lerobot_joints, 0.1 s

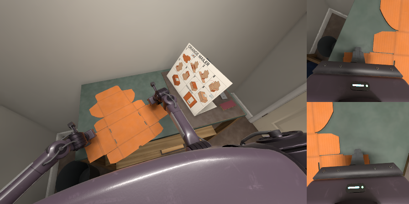R joints 12 -2 -2 73 -12 -56 -5, 602 -149 16, 45 15 -88, 31 -95 0, 0. L joints 5 53 -41 101 -22 -53 94, 455 300 15, 45 15 -88, 32 -95 0, 0. Torso joints 902. Base. Head -16 56. Camera 123 -17 740, 53 -15 -83, -27 -96 0
{"right_j1.pos": 11.8, "right_j2.pos": -1.8, "right_j3.pos": -2.4, "right_j4.pos": 72.8, "right_j5.pos": -11.6, "right_j6.pos": -56.4, "right_j7.pos": -4.6, "right_grip.pos": 0, "left_j1.pos": 4.5, "left_j2.pos": 53.2, "left_j3.pos": -41.3, "left_j4.pos": 101.2, "left_j5.pos": -21.9, "left_j6.pos": -52.7, "left_j7.pos": 93.8, "left_grip.pos": 0, "t1.pos": 901.7, "forward.pos": 0.0, "left.pos": 0.0, "turn_left.pos": 0.0, "pan.pos": -15.9, "tilt.pos": 56.1}

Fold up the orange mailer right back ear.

{"right_j1.pos": 4.5, "right_j2.pos": -0.7, "right_j3.pos": -1.5, "right_j4.pos": 81.5, "right_j5.pos": -10.2, "right_j6.pos": -58.2, "right_j7.pos": -2.9, "right_grip.pos": 0, "left_j1.pos": 4.8, "left_j2.pos": 53.4, "left_j3.pos": -42.8, "left_j4.pos": 102.0, "left_j5.pos": -21.3, "left_j6.pos": -51.1, "left_j7.pos": 91.2, "left_grip.pos": 0, "t1.pos": 901.3, "forward.pos": 0.0, "left.pos": 0.0, "turn_left.pos": 0.0, "pan.pos": -15.9, "tilt.pos": 56.1}
